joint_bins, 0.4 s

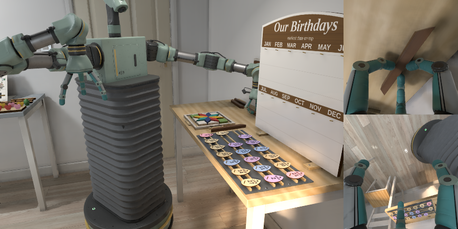R joints 99 80 -70 139 -118 137 101, 276 -353 258, 0 0 -100, 0 100 0, 142, tips 0 -82 147, 71 41 147, -71 41 147. L joints 71 49 -76 45 -129 97 76, 567 523 15, 0 0 -100, -34 94 0, 26, tips 0 21 132, 19 -11 133, -18 -10 132. Torso joints 312. Base. Camera 1110 -810 468, -63 71 -31, 75 66 -4

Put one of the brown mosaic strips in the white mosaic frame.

128 128 128 128 128 128 128 255 128 128 128 128 128 128 128 128 128 136 147 120 206 123 144 127 40 128 128 128 128 128 128 128 128 128 128 128 128 128
